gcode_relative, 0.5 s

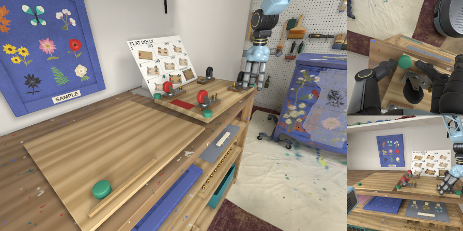R 387 -612 53, 0 -2 -100, -7 100 -2, 51, tips 0 -36 176, 30 123 158, 0 38 178, -30 116 165. Base. Camera 357 304 321, 42 -77 -48, -89 -46 -4

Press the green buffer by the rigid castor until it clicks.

G91 G1 X-2.9 Y28.0 Z14.4 A0.3 B-0.3 C0.0 S46.5
M100 (middle) 0.0 -4.0 -0.1
M100 (ring) 0.0 3.6 -2.5
